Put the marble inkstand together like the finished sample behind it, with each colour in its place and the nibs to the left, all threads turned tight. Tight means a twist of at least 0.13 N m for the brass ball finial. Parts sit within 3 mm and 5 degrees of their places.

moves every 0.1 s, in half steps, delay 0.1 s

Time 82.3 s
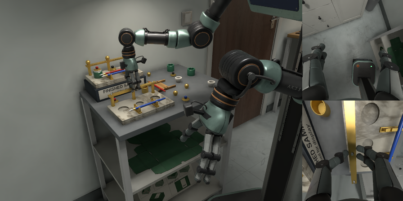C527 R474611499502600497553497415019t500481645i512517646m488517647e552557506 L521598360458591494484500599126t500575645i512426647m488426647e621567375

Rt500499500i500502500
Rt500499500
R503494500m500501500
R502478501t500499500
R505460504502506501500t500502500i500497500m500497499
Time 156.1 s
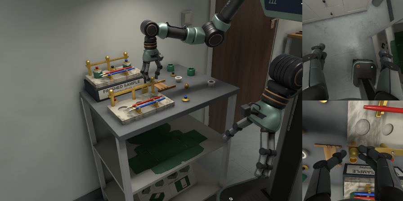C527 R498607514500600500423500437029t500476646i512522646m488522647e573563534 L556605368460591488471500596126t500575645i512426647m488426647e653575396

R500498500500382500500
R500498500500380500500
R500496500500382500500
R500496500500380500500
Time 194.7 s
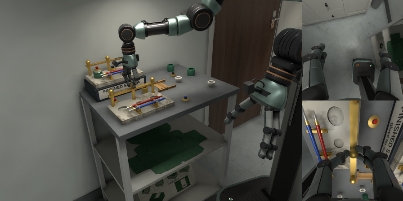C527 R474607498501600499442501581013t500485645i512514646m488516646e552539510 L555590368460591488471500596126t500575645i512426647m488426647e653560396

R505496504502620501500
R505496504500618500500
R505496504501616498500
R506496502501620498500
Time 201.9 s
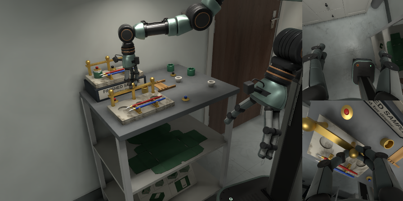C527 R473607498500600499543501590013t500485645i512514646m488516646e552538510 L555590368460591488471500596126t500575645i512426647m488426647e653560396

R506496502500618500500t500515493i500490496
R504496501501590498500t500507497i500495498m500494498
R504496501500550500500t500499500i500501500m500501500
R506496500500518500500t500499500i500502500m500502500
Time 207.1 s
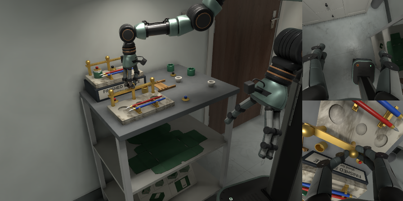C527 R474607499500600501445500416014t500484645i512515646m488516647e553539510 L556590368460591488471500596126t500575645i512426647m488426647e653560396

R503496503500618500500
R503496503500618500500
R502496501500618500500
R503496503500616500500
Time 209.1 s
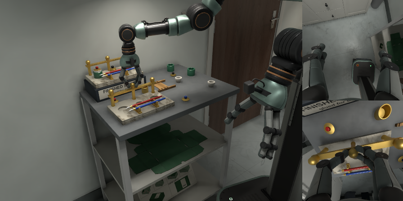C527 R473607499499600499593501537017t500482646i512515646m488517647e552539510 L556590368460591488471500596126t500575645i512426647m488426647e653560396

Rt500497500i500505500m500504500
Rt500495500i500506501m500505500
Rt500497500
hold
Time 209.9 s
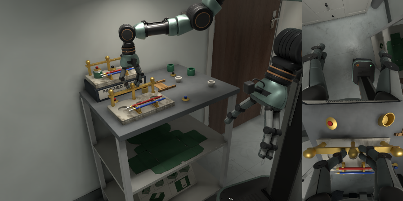C527 R473607499500600499578501563028t500477646i512522647m488523647e552538510 L556590368460591488471500596126t500575645i512426647m488426647e653560396

R504498498500380500500
R506498500500380500500
R504498501500380500500
R504498501500380500500
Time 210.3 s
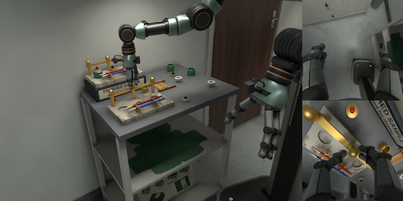C527 R474607498501600500506500600029t500477646i512522647m488523647e552538510 L556590368460591488471500596126t500575645i512426647m488426647e653560396

R504496501499380502500
R504496501500382500500
R503498503500382500500
R503498503500382500500
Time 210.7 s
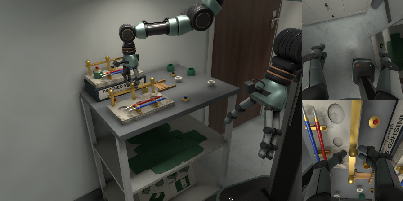C527 R474607499501600500430500571029t500477646i512522647m488523647e552539510 L556590368460591488471500596126t500575645i512426647m488426647e653560396

R503498503500382500500
R503498503500380500500
R502498501500382500500
R502498501500380500500
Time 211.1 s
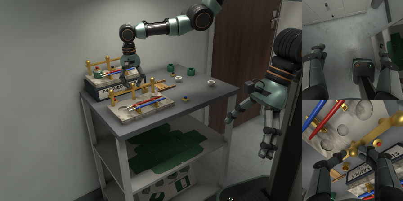C527 R474607499501600501400501497029t500477646i512522647m488523647e552539510 L556590368460591488471500596126t500575645i512426647m488426647e653560396

R502498501500380500500
R502498501500380500500
R502498501500382500500
R502498501500380500500
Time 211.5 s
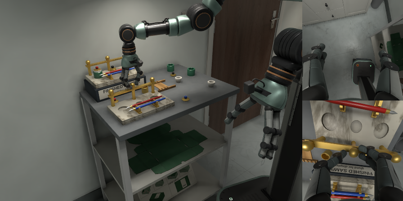C527 R474607499500600501436501423029t500477646i512522647m488523647e552539510 L556590368460591488471500596126t500575645i512426647m488426647e653560396

R502496501500382500500
R500496500500380500500
R500498500500384500500
R501498498500380500500
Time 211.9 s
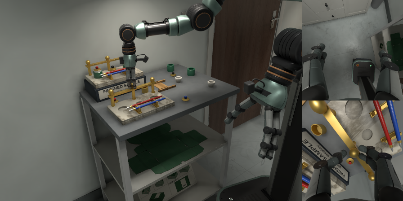C527 R474607499499600501513501401029t500477646i512522647m488523647e552539510 L556590368460591488471500596126t500575645i512426647m488426647e653560396

R501498498500380500500t500505500i500494500m500494500
R501496498500380500500
R501498498500382500500t500505500
R501496498500380500500t500505500i500494500m500494500
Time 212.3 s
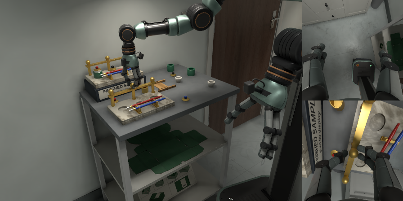C527 R473607499499600500582500443020t500481646i512518647m488518647e552539510 L556590368460591488471500596126t500575645i512426647m488426647e653560396

R501498498500408500500t500505500i500494500m500497500
Rt500501500i500494500m500499500
R503498500500512500500t500506498i500495498m500494498
R504498501500566500500t500517492i500487494m500485494
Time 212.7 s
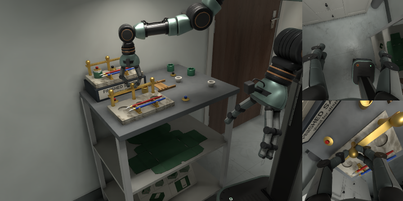C527 R473607499500600500600500491016t500483646i512515648m488517647e552538510 L556590368460591488471500596126t500575645i512426647m488426647e653560396

R503498503500598500500t500522489i500485492m500482492
R502496501500612500500m500483493
R503496500502614501500t500521490i500486494m500483493
R504494501502610501500
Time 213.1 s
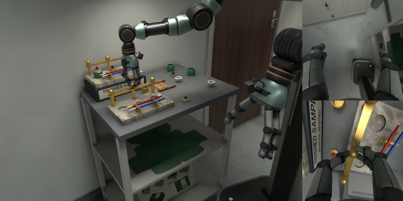C527 R473608499500600500571500430013t500485645i512513646m488515647e552538510 L556590368460591488471500596126t500575645i512426647m488426647e653560396

R504494501502610501500t500523489i500483493m500480492
R502496501500614500500t500522489i500484493m500481492
R502494501500612500500t500520491i500485494m500482493
R502494501499614502500t500523489i500483493m500480492
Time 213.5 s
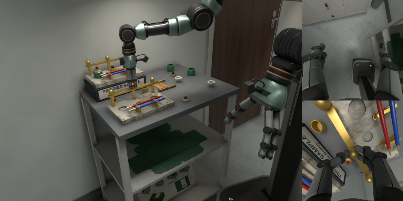C527 R474608499500600500502500400012t500485645i512513646m488515647e552539510 L556590368460591488471500596126t500575645i512426647m488426647e653560396

R502494501502612501500t500525487i500481492m500478491
R502496501502614501500t500528485i500479490m500476489
R502496501502614501500
R503494503500612500500
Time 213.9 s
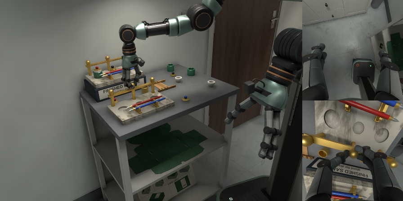C527 R474608499500600500430501428012t500485645i512513646m488515647e552539510 L556590368460591488471500596126t500575645i512426647m488426647e653560396

R503494503500610500500
R503494503500610500500
R503494503502612501500
R503494503500614500500
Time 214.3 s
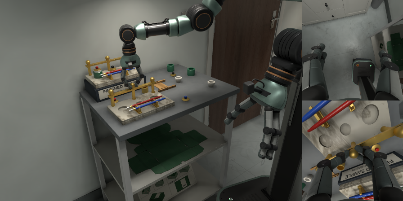C527 R474608498500600500400500498012t500485645i512513646m488515647e553539510 L555590368460591488471500596126t500575645i512426647m488426647e653560396

R503494503500612500500
R503494503501612498500
R503494503501612498500
R503494503500612500500
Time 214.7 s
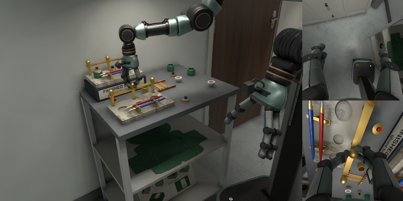C527 R474608498501600500428501569012t500485645i512513646m488515647e552539510 L555590368460591488471500596126t500575645i512426647m488426647e653560396

R503494503500612500500
R505494504500612500500
R505494504500614500500
R505494504500614500500
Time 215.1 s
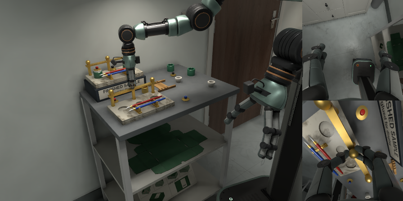C527 R473608498500600499498501600012t500485645i512513646m488515647e552539510 L555590368460591488471500596126t500575645i512426647m488426647e653560396

R505494504500610500500
R506494502500612500500
R506494502500588500500
R504494501500548500500
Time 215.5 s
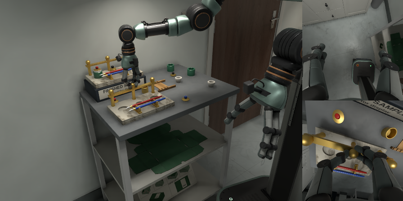C527 R473608498499600499568501574012t500485645i512512646m488515647e552539510 L555590368460591488471500596126t500575645i512426647m488426647e653560396

hold
R506494500
hold
Rt500515494i500490496m500487495
Rt500499500i500499500m500499500
Rt500499500i500501500m500501500
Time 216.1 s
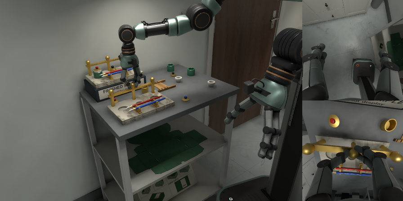C527 R473608499499600500576501565012t500485645i512512646m488515647e552538510 L555590368460591488471500596126t500575645i512426647m488426647e653560396

Rt500498500i500503500m500502500
Rt500498500i500504500m500504500
Rt500493499i500510499m500508499
Rt500492499i500511499m500506499
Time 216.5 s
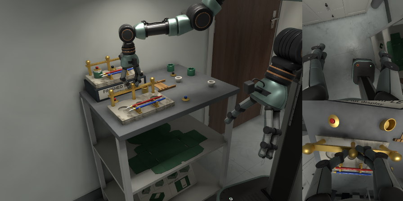C527 R473607499499600499576501565020t500481646i512516647m488519647e552538510 L556590368460591488471500596126t500575645i512426647m488426647e653560396

Rt500495500i500509500m500504500
Ri500504501
hold
R503488500t500494500i500506500m500507500
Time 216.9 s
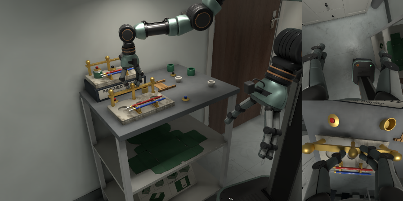C527 R473607499500600499576501565033t500475646i512525646m488524647e552539510 L556590368460591488471500596126t500575645i512426647m488426647e653560396

R503468500
R504458511500506500500i500505500
R507464529500514500500
R513486547500522500500
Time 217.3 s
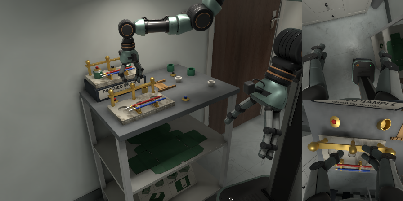C527 R474602500499600499578501563044t500469645i512530646m488530647e553539511 L556590368460591488471500596126t500575645i512426647m488426647e653560396

R519506565500526500500
R530528577498528499500
R540546586500530500500
R547556581500528500500
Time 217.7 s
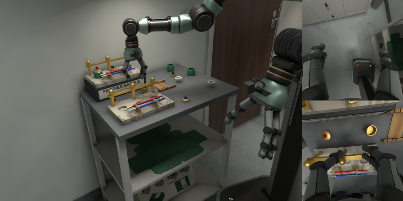C527 R478605513500600499588501548045t500469645i512530647m488531647e556541520 L556590368460591488471500596126t500575645i512426647m488426647e653560396

R545556571500524500500
R535548555500518500500
R525538536500512500500
R515526520500508500500
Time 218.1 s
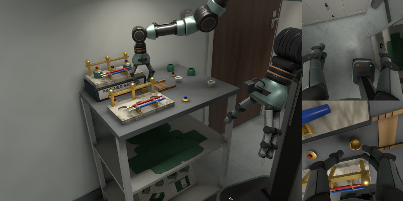C527 R485616527500600499594501533045t500469645i512530647m488531647e564544530 L556590368460591488471500596126t500575645i512426647m488426647e653560396

R508512506
hold
hold
hold
hold
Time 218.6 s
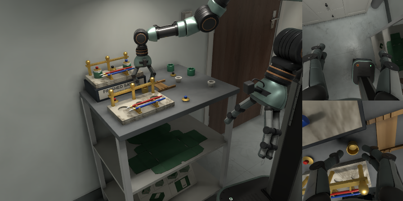C527 R486619529500600499595501531045t500469645i512530647m488531647e565544531 L555590368460591488471500596126t500575645i512426647m488426647e653560396

R501512498
R501526496t500503500i500497500m500496500
R501530496t500504499m500497499
R503526497t500503500m500497500
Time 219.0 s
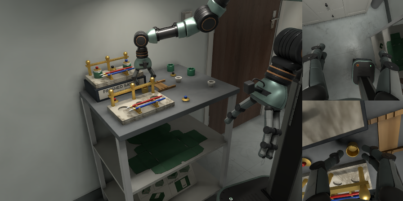C527 R486622528500600499595500531043t500470645i512529647m488529647e564544530 L556590368460591488471500596126t500575645i512426647m488426647e653560396

R503514500t500504499i500497499m500497499
Rt500499500i500499500m500500501
Rt500500501m500499500
Rt500503501i500497501m500497501
Ri500496500m500495500
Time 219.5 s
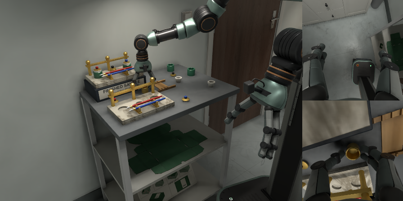C527 R486625528500600499595501531038t500472645i512527646m488527647e563544529 L556590368460591488471500596126t500575645i512426647m488426647e653560396

Rt500505500i500495500m500495500
Rt500506500i500495500m500494500
Rt500500499i500495500m500494500
Rt500504499i500498499m500497499
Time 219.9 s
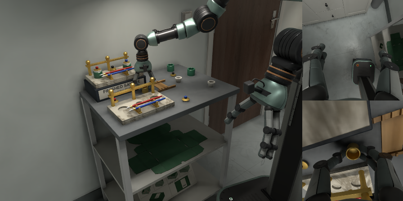C527 R486625528500600499595500531030t500476646i512523647m488523647e563544529 L556590368460591488471500596126t500575645i512426647m488426647e653560396

Rt500509497i500494498m500494498
Rt500515495i500492497m500492497
Rt500515495i500491497m500491497
Ri500490497m500490497
hold
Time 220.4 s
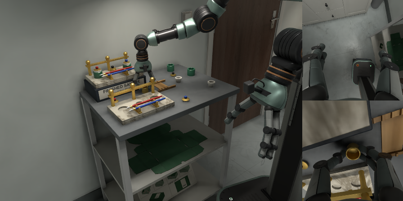C527 R486625528500600499595500531028t500477645i512522647m488522647e563544529 L556590368460591488471500596126t500575645i512426647m488426647e653560396

hold
R503494500
R501478498503498500500
R500458494503496500500
R494436482503490500500
R491422467504482501500
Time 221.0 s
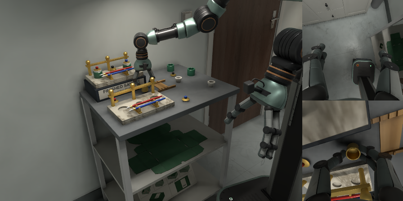C527 R486622528500600500595500532028t500477645i512522646m488522647e564544529 L556590368460591488471500596126t500575645i512426647m488426647e653560396

R488414449504474501500
R490416437506470500500
R498432425506472500500
R504452417507476501500
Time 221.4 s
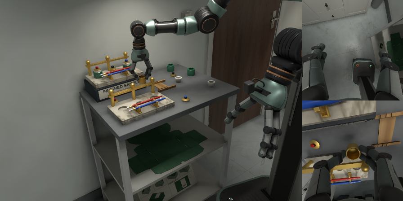C527 R484608521499600503589499545028t500477645i512522646m488522647e563545526 L556590368460591488471500596126t500575645i512426647m488426647e653560396

R510478407506478502500
R511498402504480501500
R508522413504480501500
R498540425504480501500
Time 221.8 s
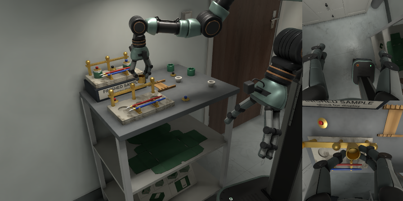C527 R485600501498600507580497560028t500477645i512522646m488522647e564548514 L556590368460591488471500596126t500575645i512426647m488426647e653560396

R489558444504482501500
R483562457503484503500
R486558473503488503500
R493542484503492503500
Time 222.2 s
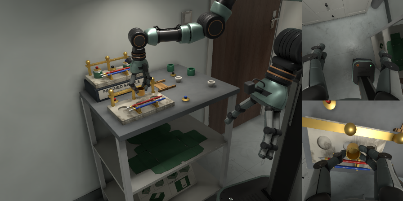C527 R483609489496599510572496569028t500477645i512522646m488522647e562546502 L556590368460591488471500596126t500575645i512426647m488426647e653560396

R498522493
hold
R502496501499500502500
hold
